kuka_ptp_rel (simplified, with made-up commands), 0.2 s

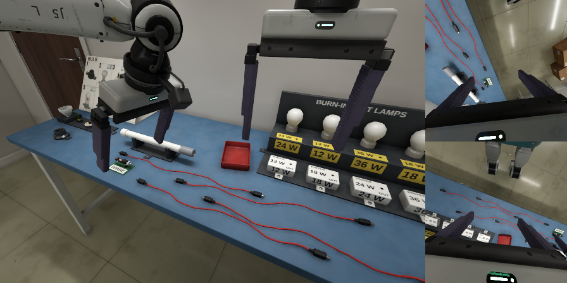R joints 133 12 -104 74 -49 98 -120, 440 -42 292, 0 0 -100, 0 100 0, 128. L joints 137 32 -123 100 -69 98 -58, 452 263 209, 7 39 -92, -93 36 9, 128. Torso joints 264. Base. Camera 159 21 453, 81 19 -55, 22 -97 0

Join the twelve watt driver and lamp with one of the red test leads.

R: PTP_REL {A1 -0.31, A2 0.01, A3 -0.12, A4 -0.39, A5 -0.12, A6 0.08, A7 -0.39}
L: PTP_REL {A1 -0.47, A2 -0.42, A3 -0.06, A4 -0.74, A5 -0.09, A6 -0.09, A7 -0.32}
SET_base({forward 5.8, left 0.2, turn_left -0.09})
